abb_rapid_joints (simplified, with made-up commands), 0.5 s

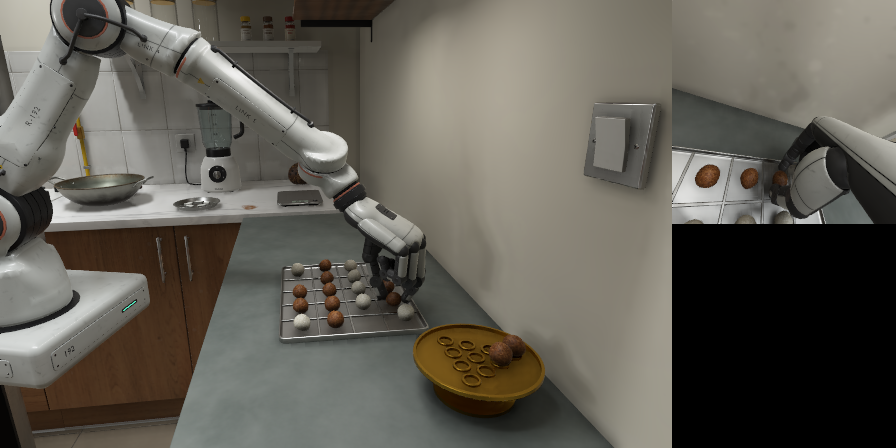R joints -19 27 101 -53 29 61, 712 172 33, 1 0 -100, 98 -19 1, 12, tips 22 42 177, 22 89 179, 9 62 105, -14 57 94, -30 55 85. Torso joints 533. Base. Camera 727 -586 397, -16 94 -29, 99 16 -2
MoveAbsJ [-18.8,27.4,101.2,-53.1,28.6,60.7], v10, fine, tool0;
g_MoveTo 11.9;
Set_thumb [21.8,42.2,176.8];
Set_index [21.9,88.7,178.6];
Set_middle [8.9,62.1,105.0];
Set_ring [-13.9,57.2,93.8];
Set_little [-30.1,55.4,84.6];
Set_torso [532.9];
Set_base [0.0,0.0,0.0];

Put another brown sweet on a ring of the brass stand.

MoveAbsJ [-16.8,25.9,99.5,-46.6,29.4,50.0], v80, fine, tool0;
g_MoveTo 0.0;
Set_thumb [21.7,49.1,174.8];
Set_index [23.1,80.9,176.2];
Set_middle [9.1,62.4,96.8];
Set_ring [-13.8,57.1,85.6];
Set_little [-29.1,56.5,77.8];
Set_base [-0.1,0.0,0.0];
